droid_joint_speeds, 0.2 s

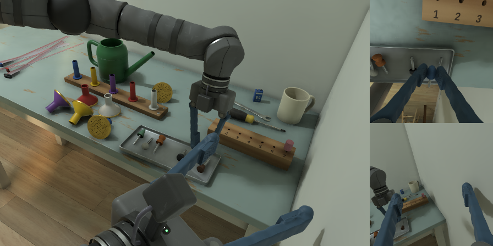R joints 15 76 -27 137 6 -38 -91, 555 -266 1096, 94 33 -11, 33 -94 -4, 124. L joints 78 3 -85 39 -121 103 38, 652 27 856, -14 -14 -98, 58 -81 3, 18. Camera 380 -441 1359, 33 71 -63, 93 -37 7

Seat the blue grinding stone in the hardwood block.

[0.00, 0.00, 0.00, 0.00, 0.00, 0.00, 0.00, 0.00, 0.05, 0.20, 0.02, 0.54, -0.17, -0.46, -0.11, 0.92]
